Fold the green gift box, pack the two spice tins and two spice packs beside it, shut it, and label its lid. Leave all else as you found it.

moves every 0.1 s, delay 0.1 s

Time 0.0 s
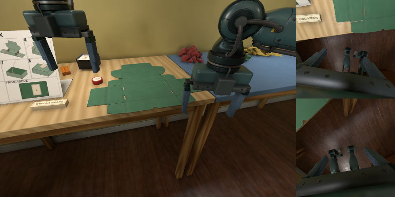C535 R539560318501600500599499487110e605517283 L452533332500600501599500487110e398494282 E507535

hold
R500498500 L500498500
R500494500e500494500 L500494500e500494500
R500488500e500488500 L500488500e500487500
R500483500e500482500 L500483500e500482500
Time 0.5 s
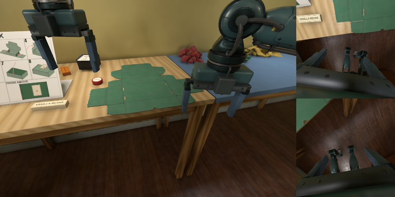C535 R539560318501600500599499487110e605518283 L452533332500600501599500487110e398495282 E507535

R500479500e500479500 L500478500e500480500
R500474500e499477500 L500473500e501478500
R500476500e500478500 L500476500e501478500
R500478500e500479500 L500478500e500479500
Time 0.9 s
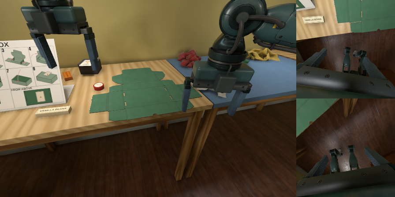C535 R539559318501600500599499487110e605517283 L452531332500600501599500487110e398495282 E507535

R500479500e500479500 L500479500e500479500
R500479500e500479500 L500479500e500479500
R500479500e500479500 L500480500e500479500
R500479500e500479500 L500480500e500479500
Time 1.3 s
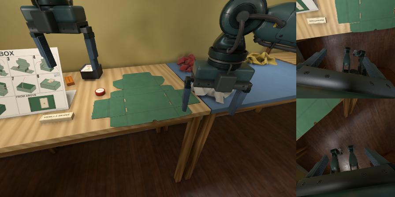C535 R539558318501600500599499487110e605517283 L452531332500600501599500487110e398495282 E507535

R500479500e500479500 L500479500e500479500
R500480500e500479500 L500479500e500479500
R500481500e500480500 L500481500e500480500
R500481500e500481500 L500482500e500481500
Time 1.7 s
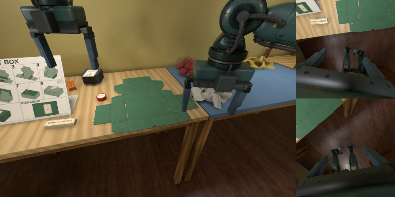C535 R539559318501600500599499487110e605517283 L452532332500600501599500487110e398495282 E507535

R500481500e500481500 L500481500e500481500
R500480500e500481500 L500480500e500480500
R500481500e500480500 L500480500e500480500
R500483500e500481500 L500482500e499481500
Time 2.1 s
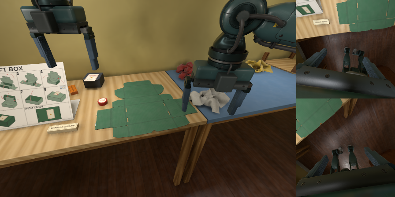C535 R539558318501600500599499487110e605517283 L452532332500600501599500487110e398494282 E507535

R500486500e501483500 L500487500e498482501
R500492500e501489500 L500493500e499488500
Le500496500
L500499500
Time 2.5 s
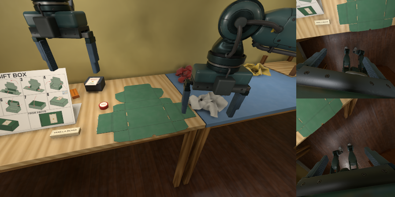C535 R539560318501600500599499487110e605517283 L452534332500600501599500487110e398494282 E507535

hold
hold
R500499500
B502499501
B508496506
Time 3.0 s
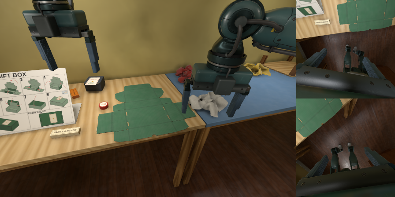C535 R539560318501600500599499487110e605517283 L452533332500600501599500487110e398494282 E507535

B519492514
B530488523
B540483531
B548480536
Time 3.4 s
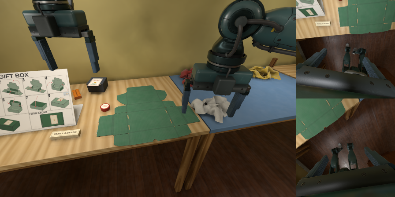C535 R539560318501600500599499487110e605517280 L452533332500600501599500487110e397494282 E507535

B554478540
B558477543
B559476545
B559477545
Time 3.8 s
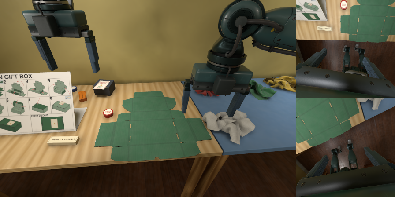C535 R539560318501600500599499487110e604517278 L452533332500600501599500487110e397494281 E507535

B556478542
B550480538
B542482533
B534486526
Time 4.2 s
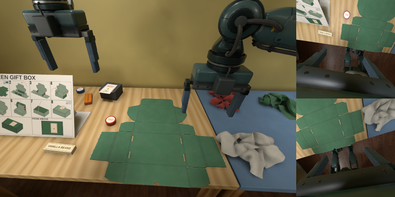C535 R539560318501600500599499487110e604517279 L452533332500600501599500487110e397494281 E507535

B524490518
B513494510
hold
hold
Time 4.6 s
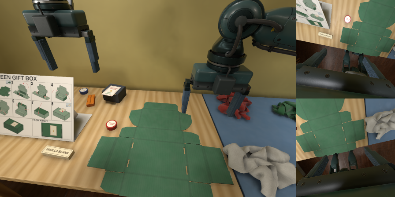C535 R539560318501600499599499487110e605517283 L452533332500600501599500487110e398494281 E507535

hold
hold
hold
hold
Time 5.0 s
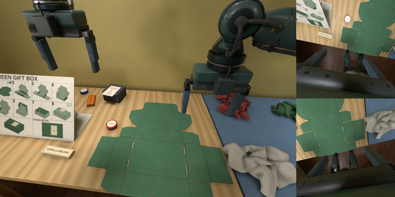C535 R539560318501600500599499487110e605517283 L452533332500600501599500487110e398494282 E507535

hold
E497507
E488527
E478552
E472565
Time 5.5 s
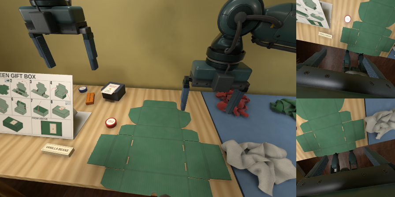C537 R538559319501600500599499489110e604516285 L451533332500600501599500488110e397493281 E506537

E476556
hold
hold
hold
